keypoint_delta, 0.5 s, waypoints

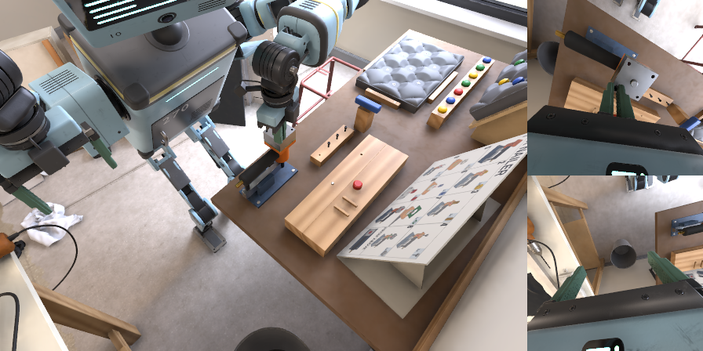R -343 405 288, 0 100 0, 70 0 72, 110. L -7 578 522, 0 100 0, 50 0 86, 7. Base. Camera 768, -7 82 57, 100 8 0

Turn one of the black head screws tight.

R500500500 L499499501506500478493500525 B500500500
